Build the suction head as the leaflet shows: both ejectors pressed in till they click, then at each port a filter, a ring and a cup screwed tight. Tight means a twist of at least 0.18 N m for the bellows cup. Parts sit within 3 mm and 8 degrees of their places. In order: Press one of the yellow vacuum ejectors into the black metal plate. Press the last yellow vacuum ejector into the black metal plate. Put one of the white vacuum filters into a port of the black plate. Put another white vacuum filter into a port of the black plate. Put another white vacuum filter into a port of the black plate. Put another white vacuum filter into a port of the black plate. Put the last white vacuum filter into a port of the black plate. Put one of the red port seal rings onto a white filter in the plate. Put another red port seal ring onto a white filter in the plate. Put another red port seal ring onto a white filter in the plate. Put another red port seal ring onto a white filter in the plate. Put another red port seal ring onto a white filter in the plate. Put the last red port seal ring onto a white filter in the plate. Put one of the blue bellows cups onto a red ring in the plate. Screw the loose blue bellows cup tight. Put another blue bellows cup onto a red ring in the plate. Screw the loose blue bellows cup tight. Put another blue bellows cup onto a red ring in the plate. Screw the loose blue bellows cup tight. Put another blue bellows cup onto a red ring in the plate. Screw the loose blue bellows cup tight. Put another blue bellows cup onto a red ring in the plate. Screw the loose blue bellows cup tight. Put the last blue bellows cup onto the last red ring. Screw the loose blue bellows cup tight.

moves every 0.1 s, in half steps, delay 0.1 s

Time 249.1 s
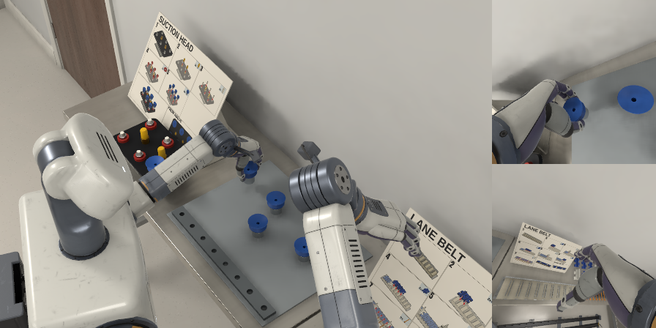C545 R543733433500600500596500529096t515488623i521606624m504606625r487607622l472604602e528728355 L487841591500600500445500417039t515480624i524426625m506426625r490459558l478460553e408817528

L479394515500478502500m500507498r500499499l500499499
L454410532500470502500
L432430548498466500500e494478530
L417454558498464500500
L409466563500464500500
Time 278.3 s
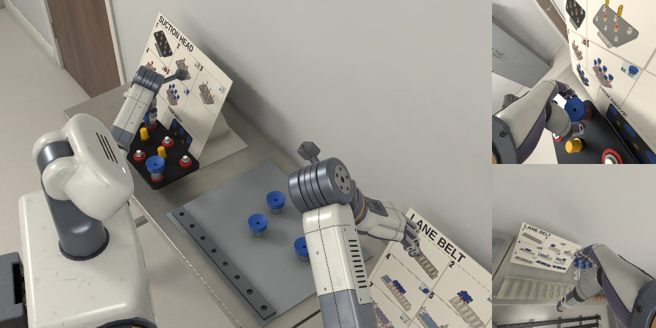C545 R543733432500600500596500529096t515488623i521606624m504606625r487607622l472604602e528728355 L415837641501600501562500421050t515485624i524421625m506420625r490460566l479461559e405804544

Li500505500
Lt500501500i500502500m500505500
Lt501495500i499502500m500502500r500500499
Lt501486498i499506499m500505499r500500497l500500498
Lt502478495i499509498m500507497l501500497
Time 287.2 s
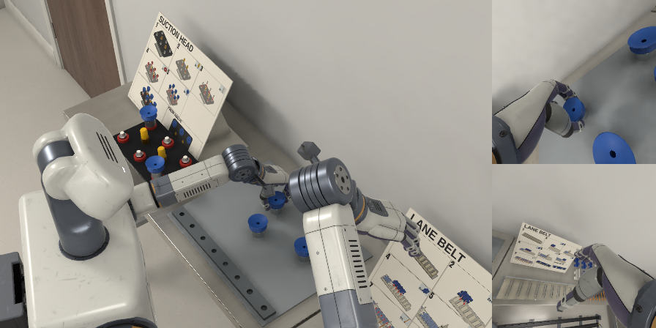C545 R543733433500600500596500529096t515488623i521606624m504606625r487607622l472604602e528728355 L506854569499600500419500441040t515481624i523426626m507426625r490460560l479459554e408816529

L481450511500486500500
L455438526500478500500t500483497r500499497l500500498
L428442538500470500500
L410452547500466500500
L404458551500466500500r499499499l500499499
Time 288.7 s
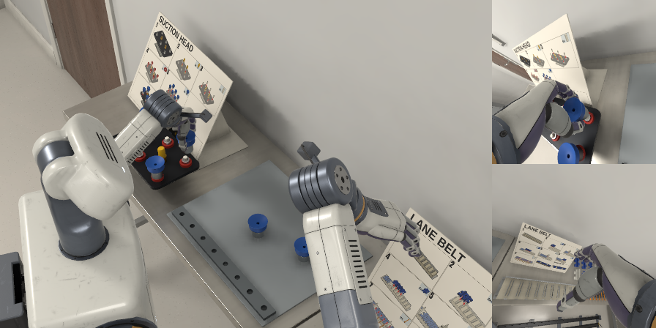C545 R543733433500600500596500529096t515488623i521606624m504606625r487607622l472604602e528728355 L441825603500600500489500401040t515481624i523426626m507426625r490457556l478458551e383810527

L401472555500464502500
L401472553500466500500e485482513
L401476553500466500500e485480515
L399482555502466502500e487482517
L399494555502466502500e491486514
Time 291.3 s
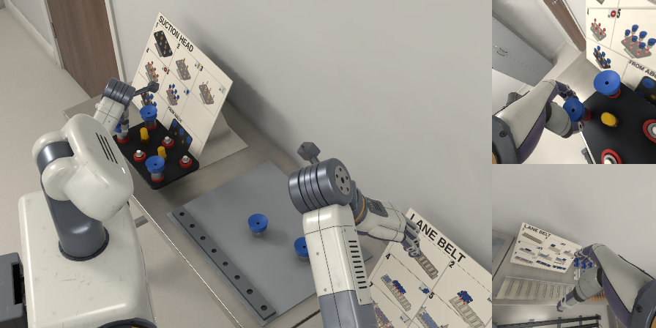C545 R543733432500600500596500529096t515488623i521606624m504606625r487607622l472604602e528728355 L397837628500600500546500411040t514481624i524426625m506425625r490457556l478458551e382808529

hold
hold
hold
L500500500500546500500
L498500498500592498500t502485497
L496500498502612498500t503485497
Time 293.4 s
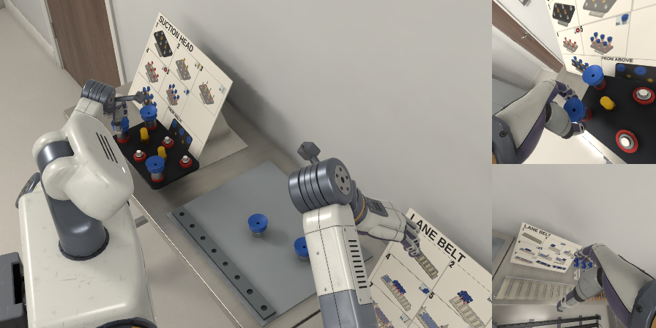C545 R543733433500600500596500529096t515488623i521606624m504606625r487607622l472604602e528728355 L397836628501600500513500401049t516485625i524422625m506421625r490458559l478460554e370802526

L500500500500382502500r500501505l501501504
L502498500498384502500r500501505l500500502
L500500500498382502500r500500502l500500502
L500500500498382502500r500500501
L500500500498400502500t500495500i500505500m500505500
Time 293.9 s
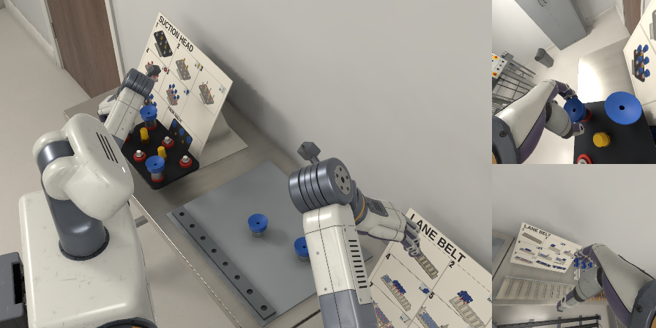C545 R543733433500600500596500529096t515488623i521606624m504606625r487607622l472604602e528728355 L397836628501600501592500461049t515485625i524422625m506421625r490460566l479461559e393806537

L500498500498444502500
L500500498498500502500t500495500i500505500m500505500
L498500498498558500500t500499500i500501500m501500500e448522467
L498502498498598500500t500493499i499504499m500504499
L500500498498614500500t500485497i499507499m500507498r500500497l500500498
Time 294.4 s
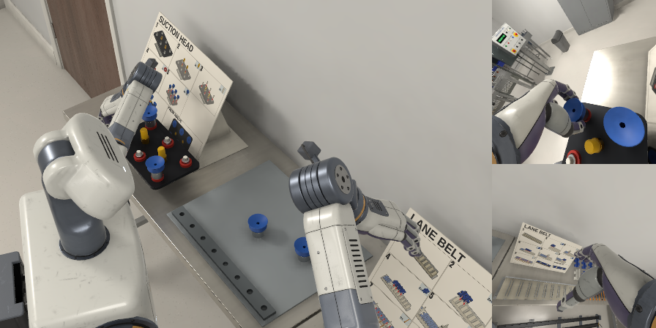C545 R543733433500600500596500529096t515488623i521606624m504606625r487607622l472604602e528728355 L397836628500600500592500460042t516482625i524426625m506424626r490460566l479461559e395805539

L500500498500618500500t500477495i499511498m499511497l501500497e403514435
L500500498500618500500r500500497
L498500498500618498500t500478495i499512498m500511497r500500497l501499497
L498500498500618498500r500500497
L498500498500614498500l500500498
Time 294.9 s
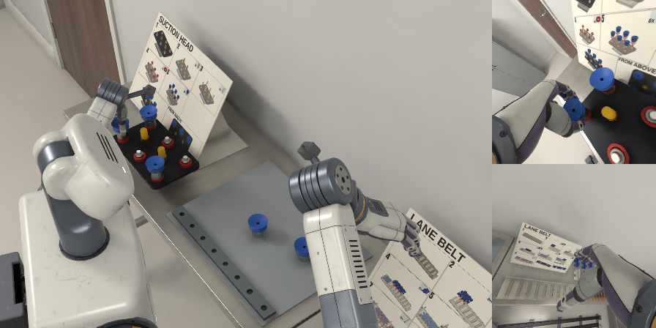C545 R543733433500600500596500529096t515488623i521606624m504606625r487607622l472604602e528728355 L397836628500600499512499401039t516480624i524427625m506425625r490460561l479460555e373804527

L498500500500612498500r500500497l500500498
L498500500500608498500
L498500500502606498500r500499497l500499498
L498500500502600498500t500483496i499509498m500509498
L498498502500566498500t500493499i500503499m500503499r499500500l501500500
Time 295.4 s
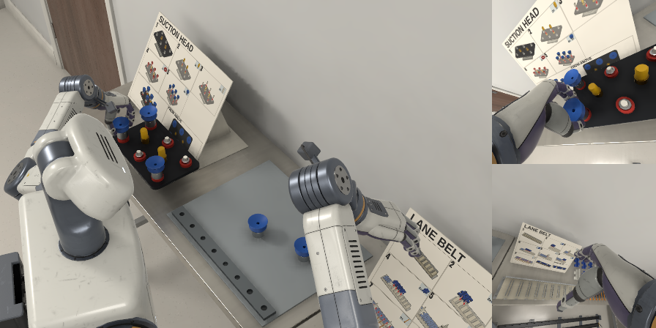C545 R543733432500600500596500529096t515488623i521606624m504606625r487607622l472604602e528728355 L397837627499600500432499426039t516480624i524427626m506425625r490460558l479460553e365794531

L500500502500522498500t500501500i500499500m500499500r500501502l500501501
L500500500500468500500t500503500i500497500m500497500e501522480
L500500500500422500500t499504500i500495500m500495500e506550454
L500500500500398500500
L500500500500394500500m500499500e522550465
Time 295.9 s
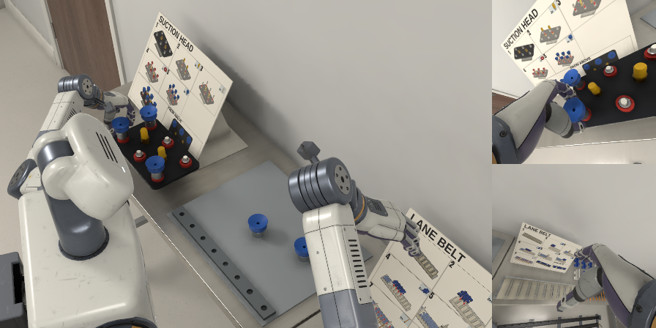C545 R543733433500600500596500529096t515488623i521606624m504606625r487607622l472604602e528728355 L396837628500600499453499412048t516485625i524422625m506421625r490460559l478461554e367798528

L502500500500390500500r500500502l501500502
L502500502500388500500i499499500r500499504l500500503
L502500502500384500500l500500503
L502500502500382502500r500499503l500500503
L502500502500382502500r500500502
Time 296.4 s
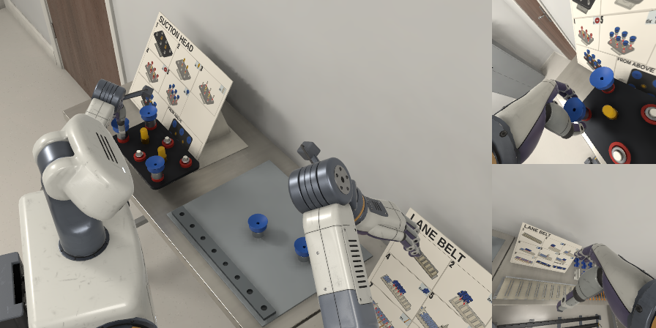C545 R543733433500600500596500529096t515488623i521606624m504606625r487607622l472604602e528728355 L396837628501600500539500408050t516486625i524421625m506421625r490460563l478461557e377807527

L500500502498382502500r500500502
L500500500498382502500r500500502l500500502
L500500500498384502500t499499500i500501500m500501500e592458575
L500500500498412502500t499495500i500505500m500505500
hold
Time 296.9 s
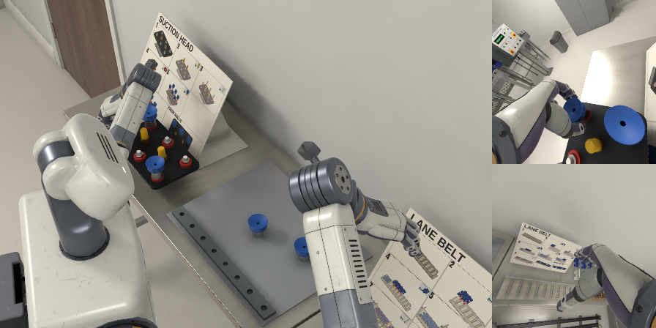C545 R543733433500600500596500529096t515488623i521606624m504606625r487607622l472604602e528728355 L397836628500600501600500490047t515484625i523422625m506423625r490460566l478461560e404803544

L500500498498490500500t500495500i500505500m500505500
Lt501500500i500505500m500500499
Lt501494499i500502500m500503499
Lt501486497i499506499m500506498r500500497l501500498
Lt501477495i499509498m500510498
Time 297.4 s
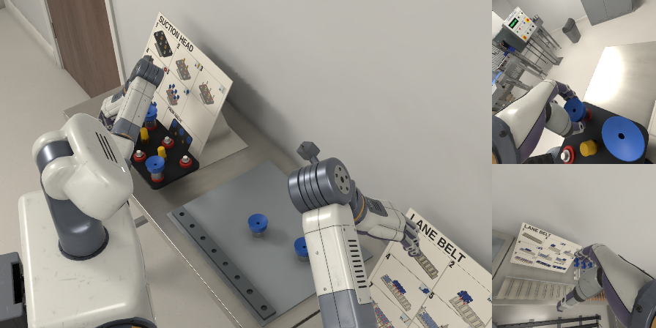C545 R543733433500600500596500529096t515488623i521606624m504606625r487607622l472604602e528728355 L397837628500600501600500495041t515481624i524425626m506425625r490459565l479461559e405802545

Li499510498l501500497
Lt501478495i499512498m499512497r499500497l501500497
L500498498
Lr500500497l500500498
Lm500511497r500500497l500500498
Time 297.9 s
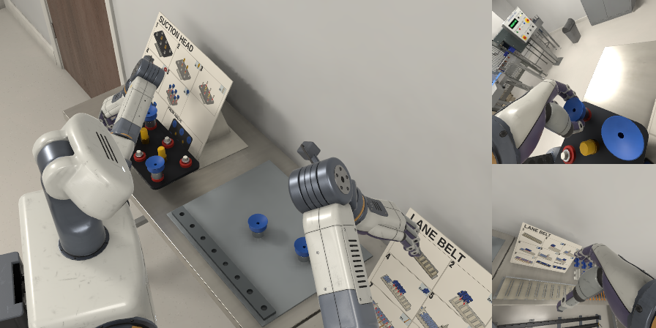C545 R543733433500600500596500529096t515488623i521606624m504606625r487607622l472604602e528728355 L397836628500600501600500495039t515480624i524426625m506426625r490460561l479461556e405802545

hold
Lr500499497l500499498
hold
L500498498500510500500
L500500498500550500500r500499498l500499498
L500500498500590500500
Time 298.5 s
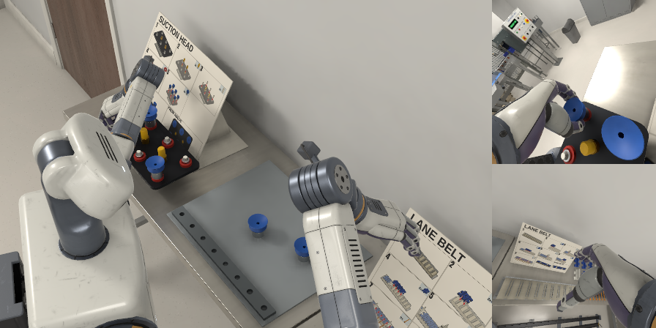C545 R543733433500600500596500529096t515488623i521606624m504606625r487607622l472604602e528728355 L397837628500600500599500489039t516480624i524426626m506426625r490459557l479460553e403804543

L500500498500614500500e406532433
L500500498500618500500r499498499l500499499
L500500498500618500500
L500500498500616498500
L500500498500618498500
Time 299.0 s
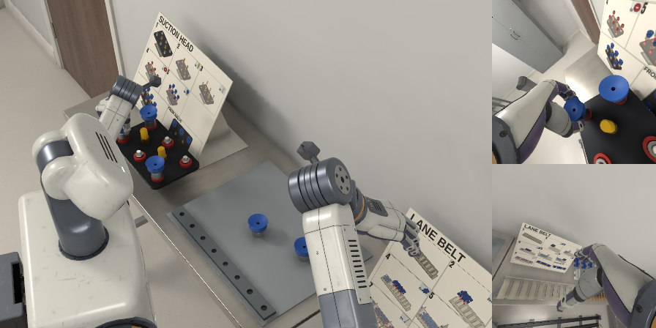C545 R543733433500600500596500529096t515488623i521606624m504606625r487607622l472604602e528728355 L397837628499600500554500416039t516480624i524426626m506426625r490457555l478458551e384808530

L500500498500616498500
L500500498500612498500
L500500498500610498500t500479495
L500500498500606498500
L500500500500604498500t500482496i499510498m500510498
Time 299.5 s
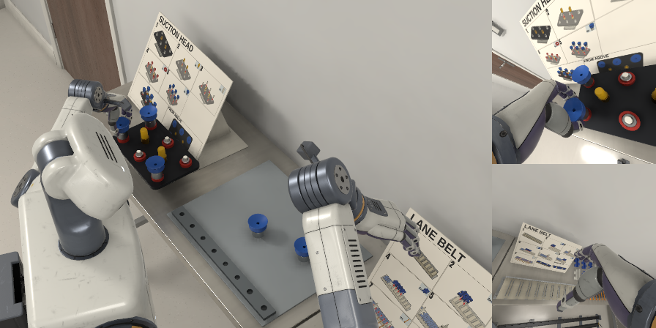C545 R543733433500600500596500529096t515488623i521606624m504606625r487607622l472604602e528728355 L397837628499600500450499414039t515480624i524426626m506426625r490457555l478458550e366796530

L500498500500574498500t500492499i499504499m500504499
L500498500500530498500t501501500i500499500m500499500
L500500500500472500500t501502500i500497500m500497500
L500500498500428500500t501504500i500495500m500495500
L500500498500404500500e493540450
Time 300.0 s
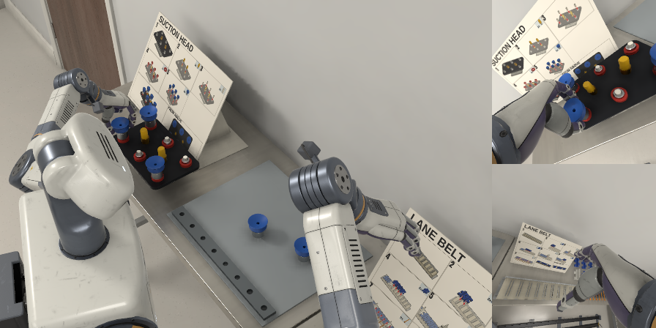C545 R543733433500600500596500529096t515488623i521606624m504606625r487607622l472604602e528728355 L396837628500600500429500430044t515483624i524424626m506424625r490457555l478458550e366794531

L500498500500396500500
L502500502500392500500r500501501l500501501
L502500502500386500500t500501500r500501502l501503503
L502500502502386500500r500502506l500501504
L500500500500382502500r500501504l501502506
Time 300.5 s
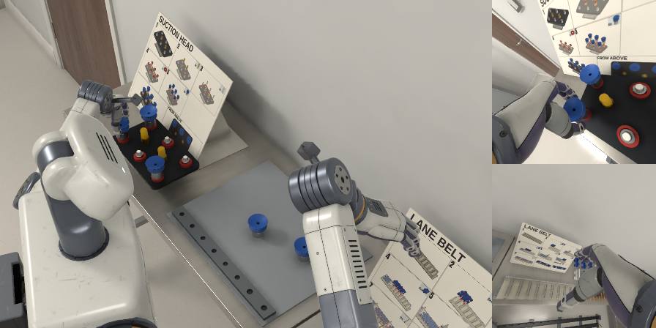C545 R543733433500600500596500529096t515488623i521606624m504606625r487607622l472604602e528728355 L396837627501600500515499401050t515485625i524420625m506420625r490458557l478460552e374805527

L500500500500382502500r500502507
L502498502498382502500r500501505l500500503
L502500502498384502500i500501500r500501505l501500502
L500500502498384502500r500500502l501500502
L500500500498404502500t500495500i500505500m500505500r500500501
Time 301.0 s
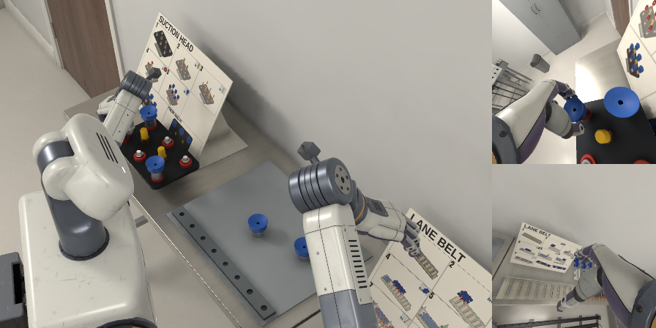C545 R543733433500600500596500529096t515488623i521606624m504606625r487607622l472604602e528728355 L397837628501600501588500453050t515486625i524421625m506420625r490460565l478460558e394806537

L500498498498448502500i500505500
L500498498498504500500i500505500m500505500
L498500498498562500500t500496500i500501500m501500500e442524463
L498500498498602500500t500494499i499504499m500503499
L498500498500616500500t500485497i499507499m500507498r500500497l500500498
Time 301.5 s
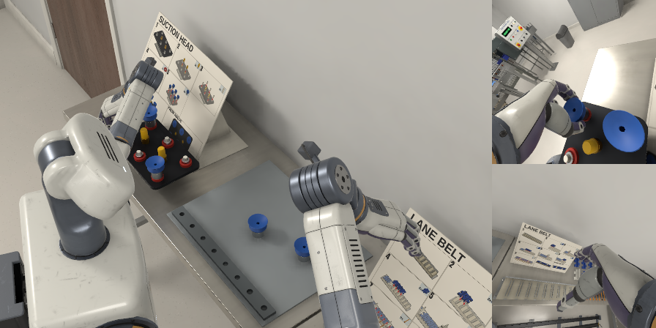C545 R543734433500600500596500529096t515488623i521606624m504606625r487607622l472604602e528728355 L397837628500600500594500467043t516482625i524425626m506424626r490460566l479461559e395806539

L500502498500618500500t500478495i499511498m500511497
L500500498500616500500r500500497l501500497e405494445
L498500498500618498500t500479495i499512498m500511497r500500497l501499497
L498500500500618498500r500500497
L498500500500616498500l500500498
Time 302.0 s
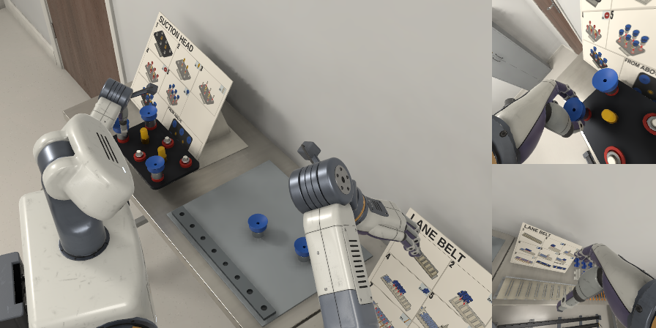C545 R543733433500600500596500529096t515488623i521606624m504606625r487607622l472604602e528728355 L397837628500600499520500402040t516480624i524425625m506425625r490460562l479460555e372804527

L500500500500612498500r500500497l500500498
L500500500500608498500
L500500500500604498500
L500500500500598498500t501484497i499509499m500509498r500499498l500500499
L500498500502562498500t500495499i500503499m500503499r500499500
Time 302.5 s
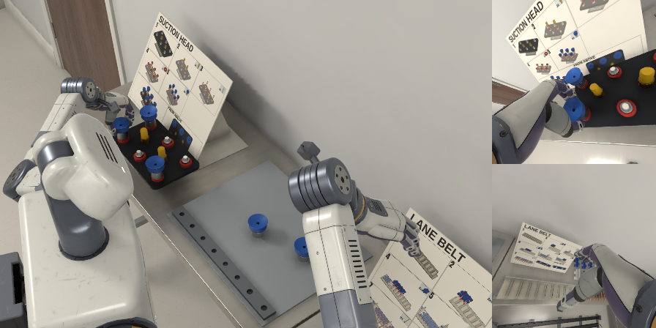C545 R543733433500600500596500529096t515488623i521606624m504606625r487607622l472604602e528728355 L396837627499600499438499422040t515480624i524426625m506425625r490460559l479460553e364794531

L500498500500518498500t500501500i500499500m500499500r500500501l500500501
L500500500500462500500t500503500i500496500m500496500e503528476
L500500498500418500500t500503500i500495500m500496500e508554452
L500500498500396500500m500497500
L502498500500392500500i500499500m500499500e524550465
